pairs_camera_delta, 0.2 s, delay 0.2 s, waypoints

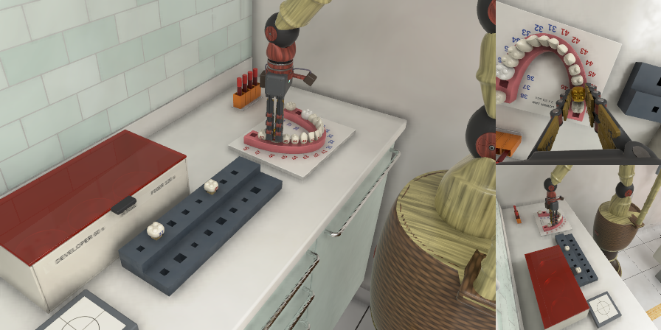R 78 -94 1236, -1 81 58, -31 55 -77, 29. Camera 710, 0 -82 -58

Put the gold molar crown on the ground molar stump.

position x=+0 y=+6 z=+4 rotation rx=+0.1 ry=+0.6 rz=+0.6 grip=-29
